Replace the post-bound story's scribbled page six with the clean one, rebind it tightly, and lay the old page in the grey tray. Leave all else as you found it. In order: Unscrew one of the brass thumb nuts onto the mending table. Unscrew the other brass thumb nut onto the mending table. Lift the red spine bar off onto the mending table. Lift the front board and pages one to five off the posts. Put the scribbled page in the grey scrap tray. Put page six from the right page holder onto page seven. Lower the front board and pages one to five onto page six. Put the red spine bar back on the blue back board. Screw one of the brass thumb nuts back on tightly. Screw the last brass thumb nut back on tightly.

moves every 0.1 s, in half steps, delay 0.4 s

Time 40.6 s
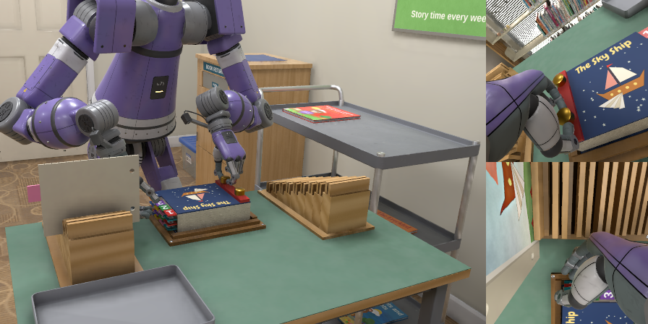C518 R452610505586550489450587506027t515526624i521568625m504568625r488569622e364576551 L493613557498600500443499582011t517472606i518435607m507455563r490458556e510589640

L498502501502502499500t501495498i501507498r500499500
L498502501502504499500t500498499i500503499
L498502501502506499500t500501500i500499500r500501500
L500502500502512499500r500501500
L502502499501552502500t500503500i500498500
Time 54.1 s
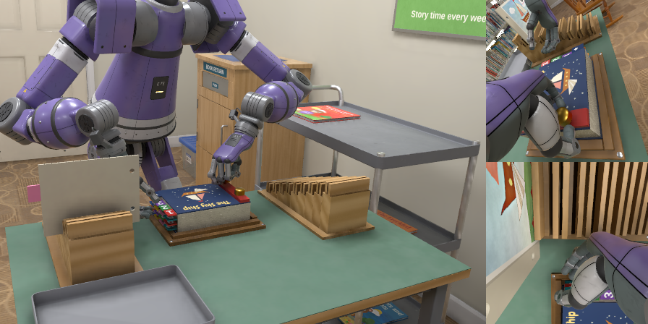C518 R452610505586550489450587506027t515526624i521568625m504568625r488569622e364576551 L492614557500600500564500577017t517476606i517430608m507456572r490459564e543562639

L498498501501618502500
L498498501501618502500
L498498501502622499500e456466406
L500498500501622497500e462446410
L502498499501588497500e475452439
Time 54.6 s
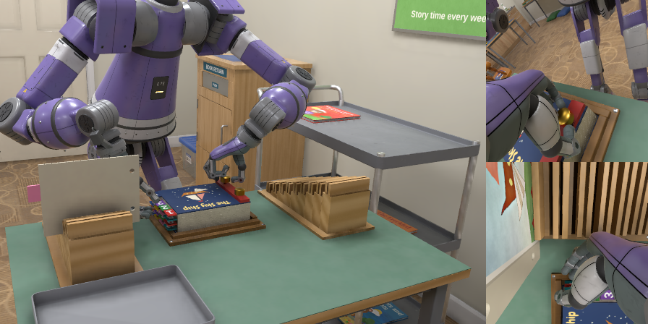C518 R452610505586550489450587506027t515526624i521568625m504568625r488569622e364576551 L492614557500600499596500470018t517476606i517430608m507456574r490459566e540557614

L503498501502540499500
L501500502500510500500
hold
Lt500499500i500501500
Lt501495500i501505500
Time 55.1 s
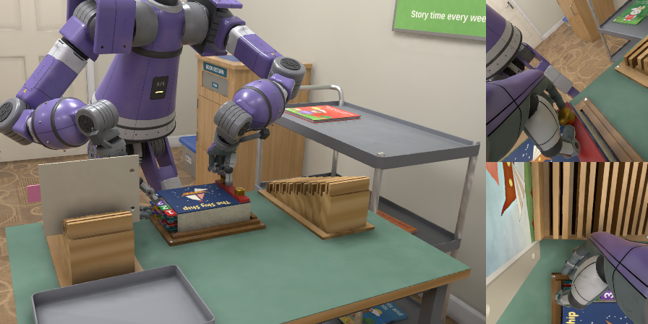C518 R452610505586550489450587506027t515526624i521568625m504568625r488569622e364576551 L491613557499600500524500403018t517476606i517430608m507456574r490459566e531548592

L500500500500498500500
Lt500496500i500505500
L500500500500498500500t499503500i500505500
L500500500500496500500t499501499i500502499
L500500500500496500500t500497498i501504497m500500498r500500498
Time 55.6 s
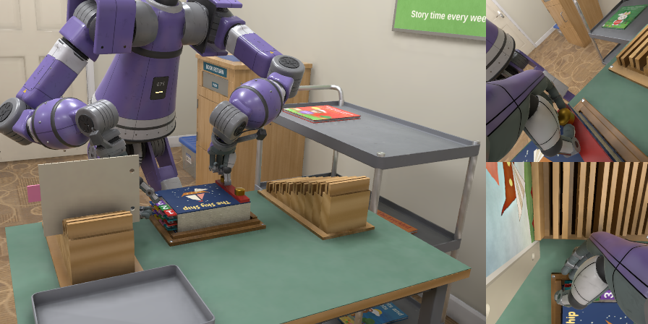C518 R452610505586550489450587506027t515526624i521568625m504568625r488569622e364576551 L491613557499600500520500402014t517474606i517433608m507456574r490459566e530547591

L501500497500468500500t500493497i501506496m500500497r500500497
L501500497500422500500t501493498i501507497m500500497
L499500498500390500500t501493498i501508497m500500497r500500497e544516566
L499500498500378500500m500500497r500500497
L502502499500378500500m500500497
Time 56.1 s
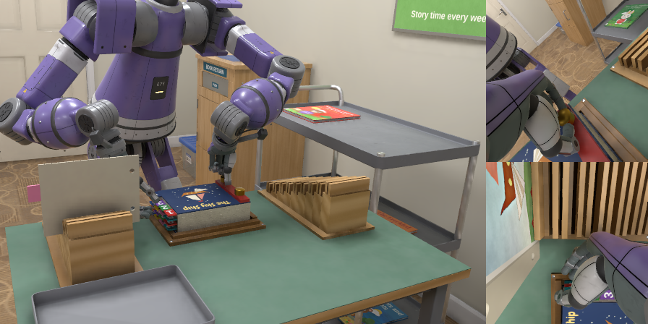C518 R452610505586550489450587506027t515526624i521568625m504568625r488569622e364576551 L491613557499600500525500403012t517473606i518436607m507456573r490459565e531548592

L502502499500378500500m500500497r500500497e547514602
L502502499500382500500m500500497
L502504499500380500500
L503504501500384500500m500500497r500499498e513518596
L499504503500386500500e483556597
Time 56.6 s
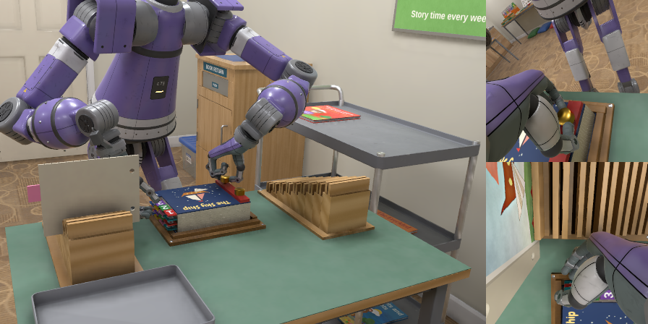C518 R452610505586550489450587506027t515526624i521568625m504568625r488569622e364576551 L492613557500600500595500470010t517472606i518436608m507456569r490459561e541552610

L501504502500388500500e456580589
L501506502499386498500m500499498r500499498
L501504502500388496500
L499504503501386497500
L498504501499382498500
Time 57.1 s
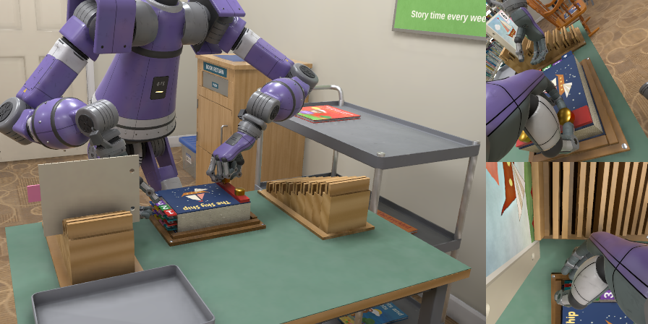C518 R452609505586550489451587506027t515526624i521568625m504568625r488569622e364576551 L492613556500600500578500562010t517472606i518436608m507456565r490459558e546558635

L499504503499380496500
L499502503500378496500
L499502503501378497500
L496500501501398497500e396538440
L496498501503444497500
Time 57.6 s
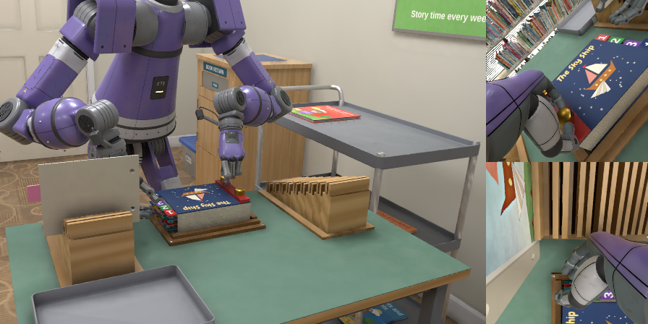C518 R452610505586550489450587506027t515526624i521568625m504568625r488569622e364576551 L493613557498600500473500596011t517472606i518436607m507455563r490458556e528578645

L498496501501482497500
hold
hold
L498500501502500499500
hold
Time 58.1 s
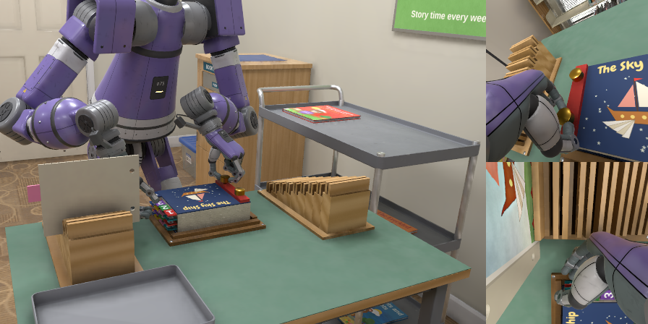C518 R452610505586550489450587506027t515526624i521568625m504568625r488569622e364576551 L493613557499600500412499547011t517472607i518436608m507455563r490458556e502591634

hold
L500490500500504500500
L504480499500510500500
L530478484500518500500
L560482467500528500500
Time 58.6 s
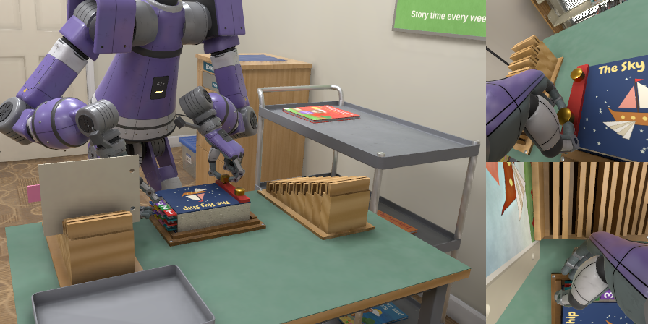C518 R452610505586550489450587506027t515526624i521568625m504568625r488569622e364576551 L493612557499600500411500547011t518471606i518436608m507455563r490458556e502591633

L582492458500534500500e571472504
L592498454500534500500e574466507
L598500450498536501500e573462505
L596502450499536503500
L590522455498532501500
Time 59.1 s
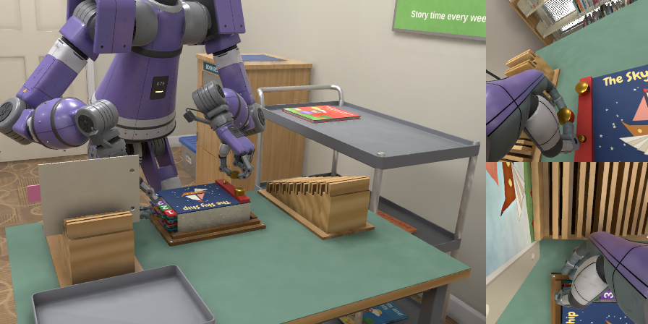C518 R452610505586550489450587506027t515526624i521568625m504568625r488569622e364576551 L501608553500600500420500561011t518471607i518436608m507455563r490458556e508589632

L578544462498526501500
L552576479500516500500
L526596494498508501500
L505590502
L501568502t499494497r500499500
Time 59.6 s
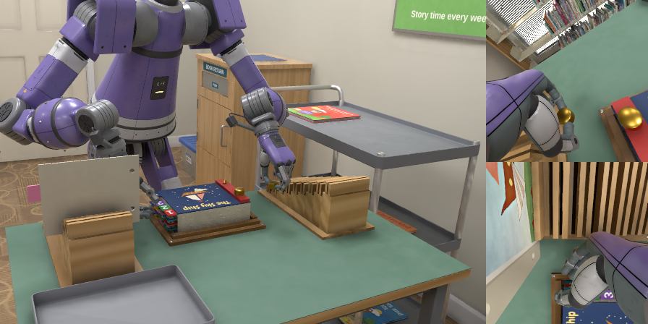C518 R452610505586550489450587506027t515526624i521568625m504568625r488569622e364576551 L525611540499600500443500582011t518471607i518436608m507455563r490458556e525580633

L498542501
L498526501
hold
L501504502
hold
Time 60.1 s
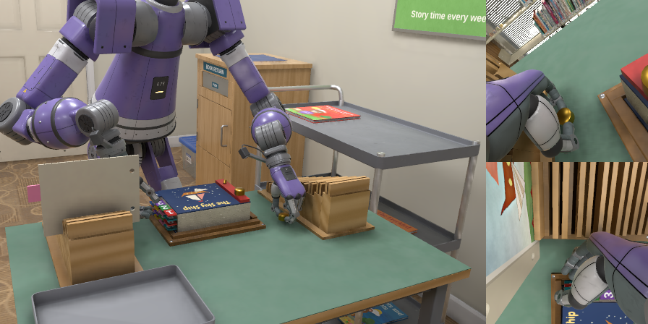C518 R452610505586550489450587506027t515526624i521568625m504568625r488569622e364576551 L531631539499600500448500585011t517471606i518436608m507455563r490457556e523581635

hold
Lt500497498i501504499
Lt500499500i500501500
L501504502502500499500t500501500i500499500
Lt500502500i500498500
Lt500503500i500497500
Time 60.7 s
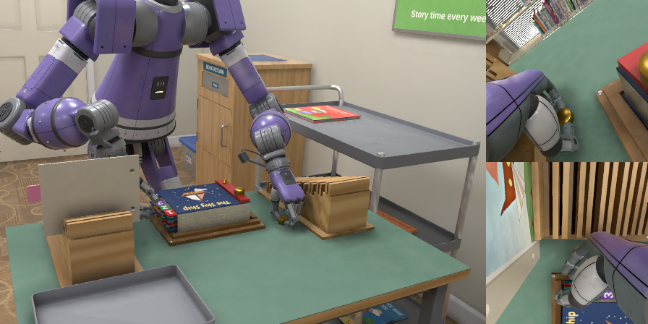C518 R452610505586550489450587506027t515526624i521568625m504568625r488569622e364576551 L531633538499600499448500585011t517471607i518436608m507455563r490457556e522582636

L500502500t499504500i499497500
Lt499506500i498493501m500501504r500502504
Lt500506500i499493501m500502507r500503506
Li499493501m500501509r500503507
Lt501500500i499495501r500501506
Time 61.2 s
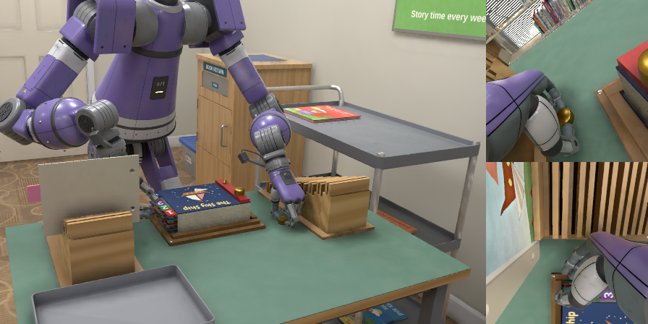C518 R452610505586550489450587506027t515526624i521568625m504568625r488569622e364576551 L531633539499600500448500585014t517474606i518434607m507455563r490457556e522582636

Lt500498500i499496501m499499504r500500504
Lt500498500r500500503
L501488502m500500502e511492500
L501462502500502500500i499499502
L502432499500506500500i500502500
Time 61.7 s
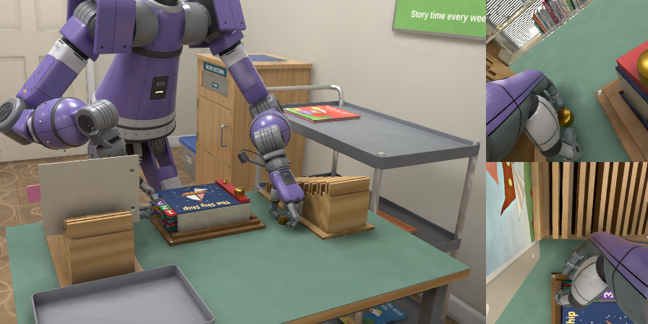C518 R452610505586550489450587506027t515526624i521568625m504568625r488569622e364576551 L531633539499600500448500585022t517479606i517427607m507457572r490460564e522582635

L501412497500508500500i500503500
L497402499500516500500
L494402500501528502500
L486426503503546501500
L477460503501568502500i500501499
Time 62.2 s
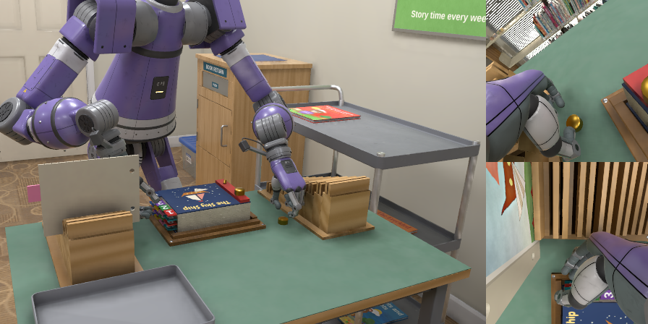C518 R452610505586550489450587506027t515526624i521568625m504568625r488569622e364576551 L531623539500600499450500587021t517478606i516426608m506457574r490460566e526580636

L471488503501584502500
L469498504501588502500
L469500504499586503500
L469498504499586503500
L469498504499586503500
